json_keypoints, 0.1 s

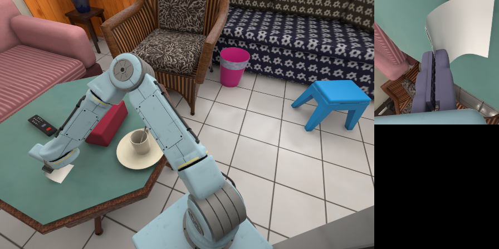R 572 329 539, 53 38 -76, -62 -44 -65, 2. Base. Camera 0 137 1160, 51 -40 -76, -62 -78 0
{"arm": {"points": [508.2, 283.5, 630.0, 578.4, 333.6, 545.9, 565.1, 324.1, 531.8]}, "base": [0.0, 0.0, 0.000]}

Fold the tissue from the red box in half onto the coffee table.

{"arm": {"points": [492.8, 272.1, 608.9, 569.5, 326.5, 533.7, 558.0, 318.5, 518.9]}, "base": [-0.1, 0.2, 0.000]}
